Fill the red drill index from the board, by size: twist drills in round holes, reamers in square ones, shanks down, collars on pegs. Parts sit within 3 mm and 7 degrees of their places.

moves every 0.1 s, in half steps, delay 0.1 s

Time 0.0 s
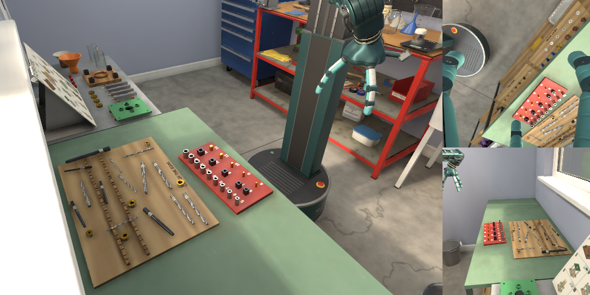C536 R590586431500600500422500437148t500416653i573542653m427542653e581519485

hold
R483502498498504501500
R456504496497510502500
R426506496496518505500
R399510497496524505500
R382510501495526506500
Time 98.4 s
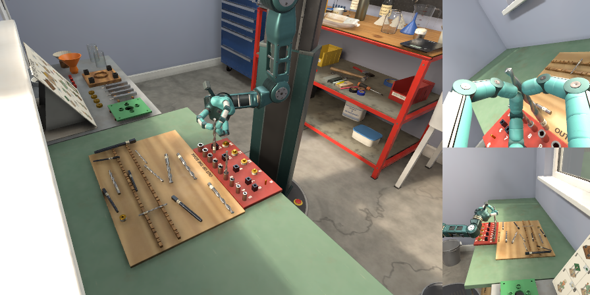C536 R498619434489505401449586510006t500492637i515509637m492504637e555622514

R503542510
R501520504500502500500
hold
hold
R500502500
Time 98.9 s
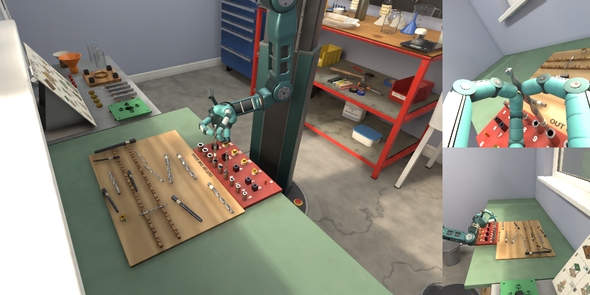C536 R498626437485500401450586508006t500492637i515509637m492504637e558622515

R499506498504500499500
R499510498508500499500
R501512497
R502510499503500501500
R500510500
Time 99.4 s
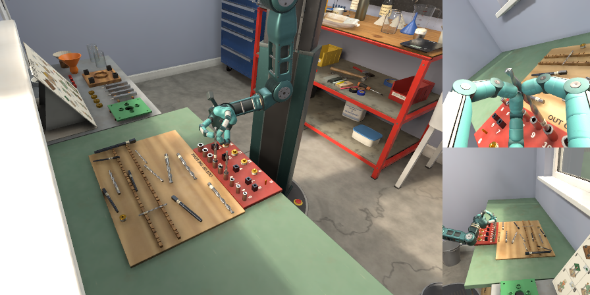C536 R499628436485504401450586511006t500492637i515509637m492504637e559622515

R500510500
hold
R500502500
hold
hold
R500510500
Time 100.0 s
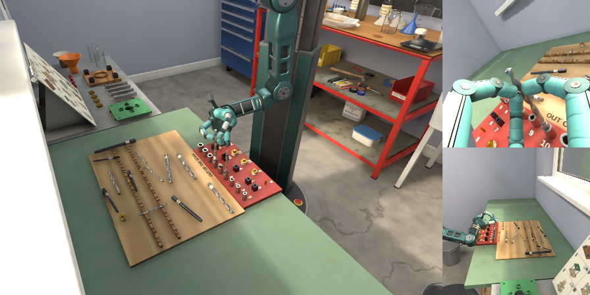C536 R499630436485504401450586511006t500492637i515509637m492504637e558622515

R500522500
R500526500
R500522500
R500516500
R500510500
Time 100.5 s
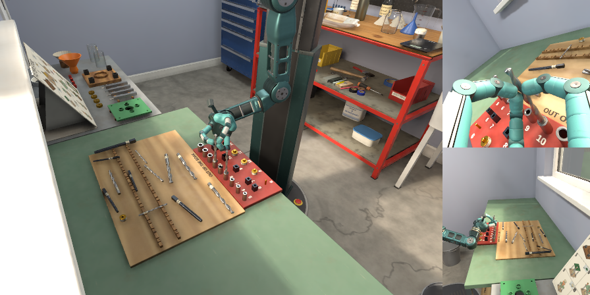C536 R499635436485504401450586511006t500492637i515509637m492504637e556622514

R500506500
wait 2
Rt500503497i494496496m504498496
Rt500497499i497498498m499501498
Rt500491499i501500499m493504499
Rt500489500i502501500m491505500
Rt500490501i502501500m491505500
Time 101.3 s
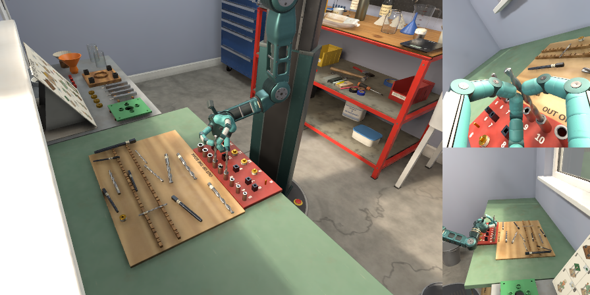C536 R498636437485504401450586511010t500489636i515509637m490505637e556622514

Rt500495500i502501500m495503500
Rt500499500m498501500
hold
hold
hold
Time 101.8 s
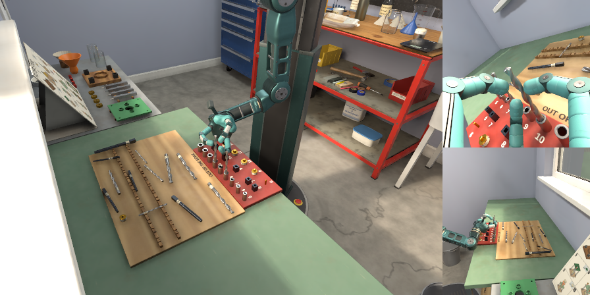C536 R499636436485504401450586511023t500480637i517510637m483510636e556622514

R503490528
R506480559
R505474589499502498500
R499468609500508494500
R474466615498520486500
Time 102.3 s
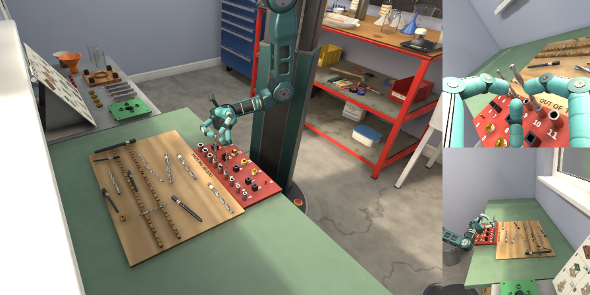C536 R499632448485504401450586511023t500481637i517510637m483510637e561621512

R449464615496530480500
R441454618489532478500
R448452607487524479500
R457484549509490474500
R464522478535454472500
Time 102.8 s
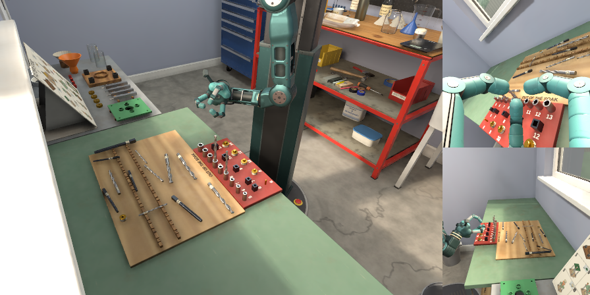C536 R488622478464503407468594515023t500481637i517510637m483510637e559621504

R469550422557432475500
R478562392570426482500
R487558374578430494500
R496548363580434506500
R507532357574442516500
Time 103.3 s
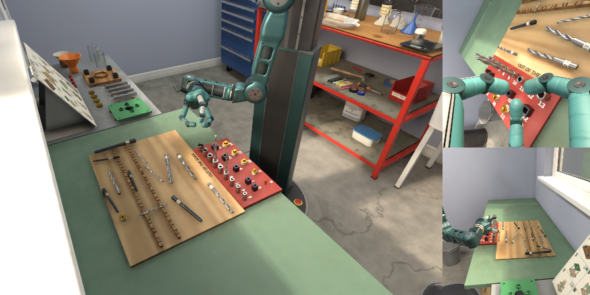C536 R483635459520553418468583546023t500481637i517510637m483510637e532621512

R516516354567448525500
R529500354556458530500
R540490357546464533500
R557486362537470536500
R567486369531474538500
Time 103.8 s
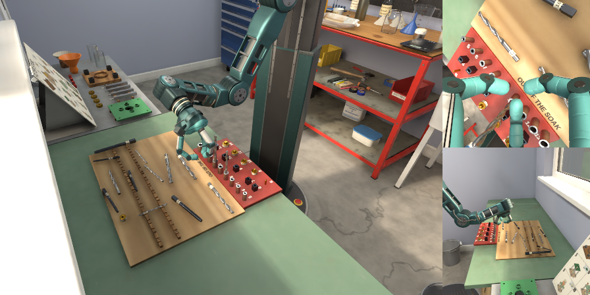C536 R488640423528592474430538561023t500481637i517510637m483510637e511611486

R573500388524476536500
R572514410519478532500
R551534450511484522500
R528542483506490513500
R511532501
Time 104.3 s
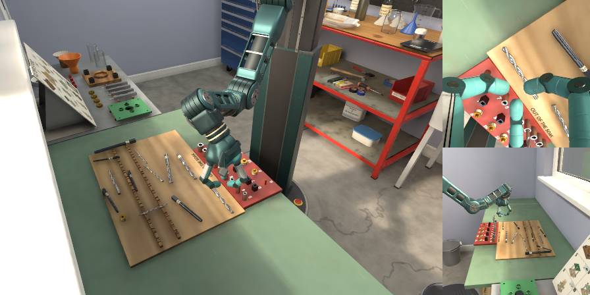C536 R505642398502600499413502549023t500481637i517510637m483510637e519602463

hold
hold
hold
R500522500t500497500i502501500m498501500
R500544500
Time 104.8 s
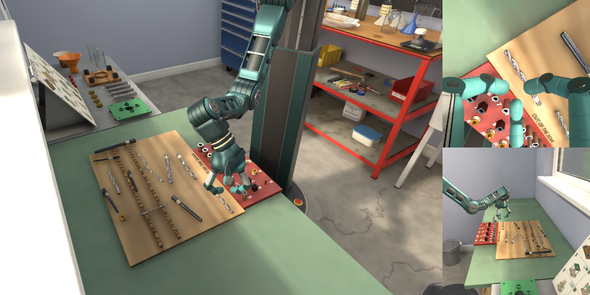C536 R506646398500600500412500547023t500481637i517510637m483510637e521603463

R500552500
R500544500
R503536501
R501530502
R500522500
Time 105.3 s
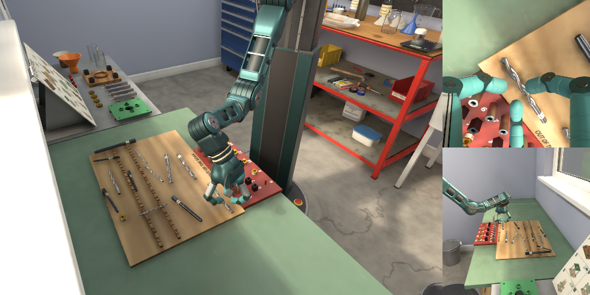C536 R506657398500600500412500547028t500478637i519511637m481511637e521604464

R500514500
hold
R500502500
hold
hold
Rt500504500i497499500m503499500
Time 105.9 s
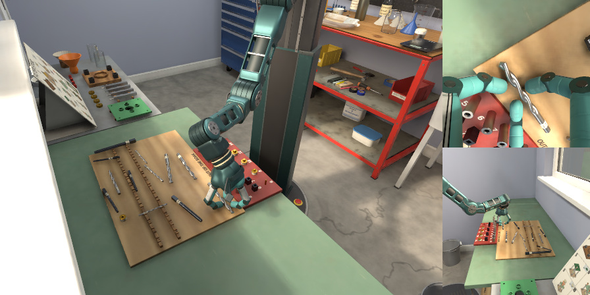C536 R506661398500600500412500547028t500478637i519511637m481511637e521605464

Rt500506500i496497500m504497500
hold
Rt500504500i495497500m505497500
Rt500504500i495497500m505497500
Rt500504500
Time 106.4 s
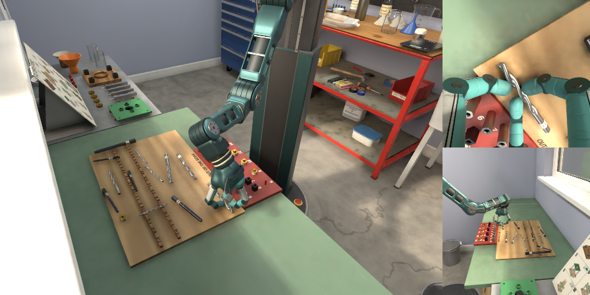C536 R506661398500600500412500547016t500484637i514508637m486508637e521605464

Rt500504500i500500499m505497500
Rt500505500m505497500
Rt500505499m505497499
Rt500505499m506497499
Rt500505499m506497499
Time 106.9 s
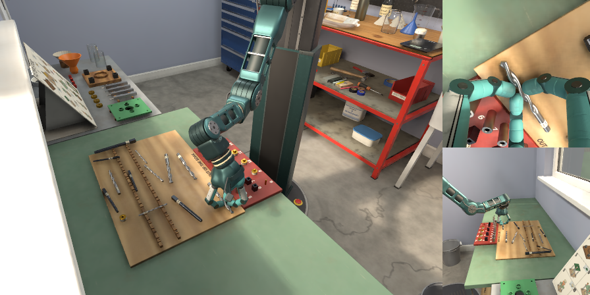C536 R506661398500600500412500547009t500490637i516509637m491505637e521605464

Rt500505499i499499499
Rt500503497i494497496m505497495
hold
Rt500503497i492496496m506497495
hold
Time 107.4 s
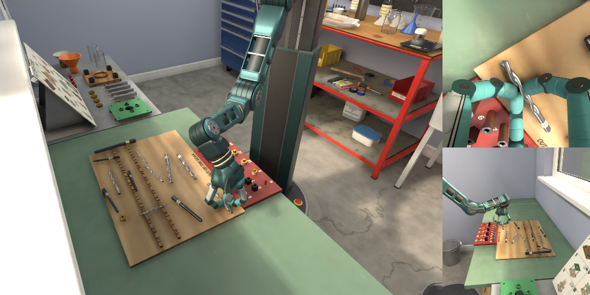C536 R506661398500600500412500547007t500492636i516509636m493504637e521605464

hold
R499474498497500499500
R495446497492504496500
R482418504477510486500
R470402518459514477500t500504498
R460394540437520474500
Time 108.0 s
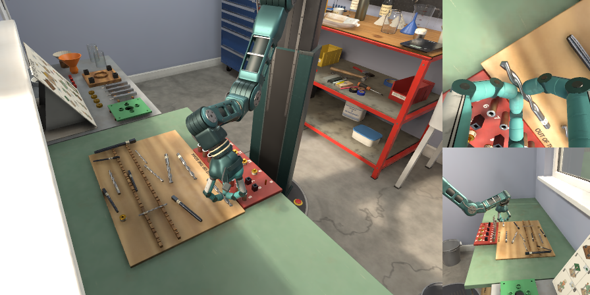C536 R505651397504600492414508550006t500492636i516509637m493504637e520606467

R458394558424526472500
R465396568421528475500t500504497
R470398571424530478500i491495496m507496495
R478404576429530483500t500505496i491495495m507496494
R483408583432528486500i490494494m508495493
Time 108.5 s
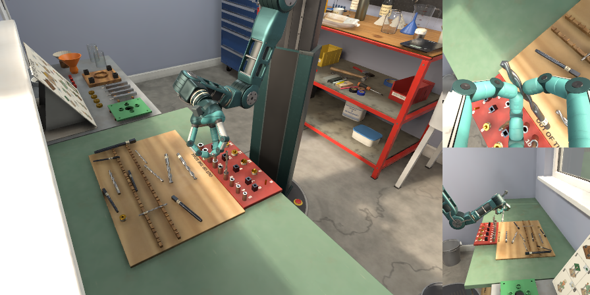C536 R495622410516572432432558545006t500492637i516509637m493504637e523618494

R486420593434530490500t500506496
R486444601434532492500t500506495i489494493m509495492
R487500599439532494500
R490554587448530496500t500507494i488493492m510494491
R501588561465522496500i487492492m511494491
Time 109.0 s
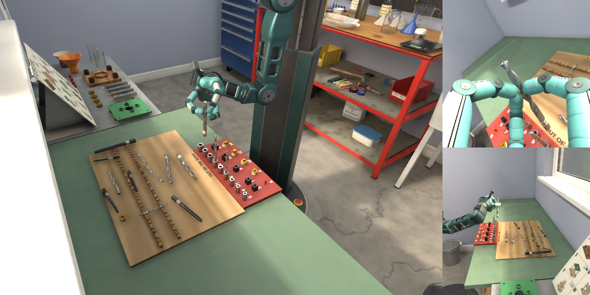C536 R491605434497520402447583519006t500493637i516509637m493504637e546623511

R512596536479514498500t500508494i486492491m512493490
R516580518489506499500
R518558509495502497500t500509493i485491490m513493489
R512530505497500499500
Rt500510492i484491488m514492487
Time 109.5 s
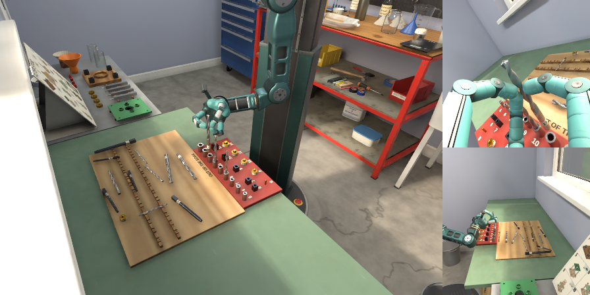C536 R493625444485500401451587508006t500493636i516509637m494504637e556622512

R500502500i484491489
hold
R500502500502500499500t500509493m513492488
R500506500504500499500
R502510499504500501500
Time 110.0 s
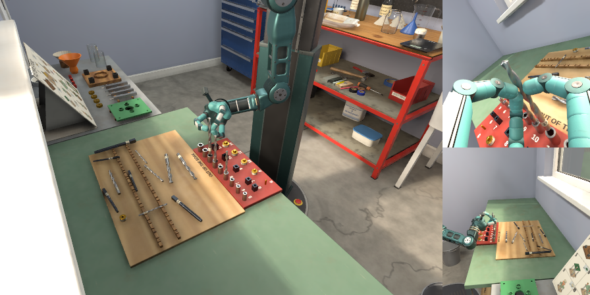C536 R494627444485500401451587508005t500493636i516509637m494503637e556622512

R500510500
R500510500
R500510500
R500510500
hold
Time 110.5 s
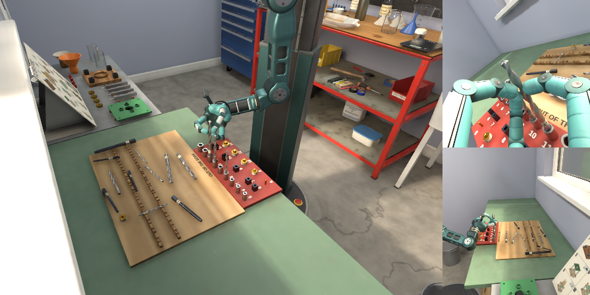C536 R494629444485502401450586509005t500493636i516509637m494503637e556622512

R500502500
hold
hold
R500510500
R500520500
R500526500
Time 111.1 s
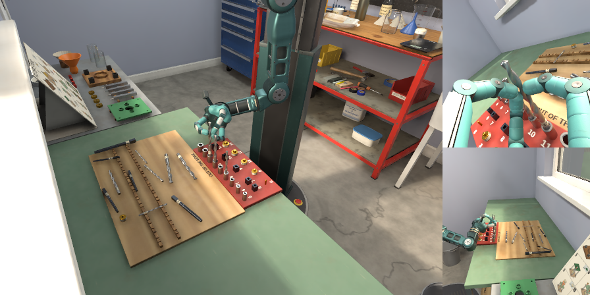C536 R494631444485502401450586509005t500493636i516509637m494503637e555622512

R500524500t500510491i482490487m515491486
R500516500t500512490i480489485m517490484
R500510500t500513489i479488484m518490482
Rt500510492i483490488m514492487
hold
